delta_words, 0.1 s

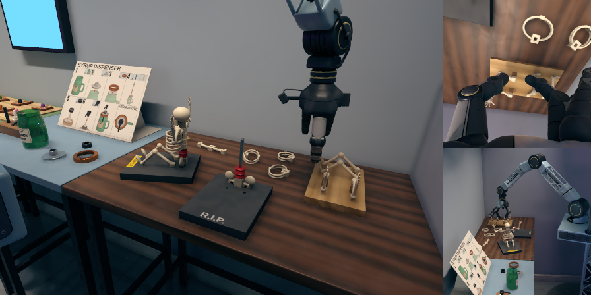R 258 266 646, 7 100 -2, 31 -1 95, 33, tips 0 -30 176, 30 124 157, 0 27 178, -30 124 157. Camera 380, 1 38 92, 100 -3 0

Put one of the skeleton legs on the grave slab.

R right 58 away 12 cw 5 tipright 2 close 1t500500500i500500500m500500500r500500500
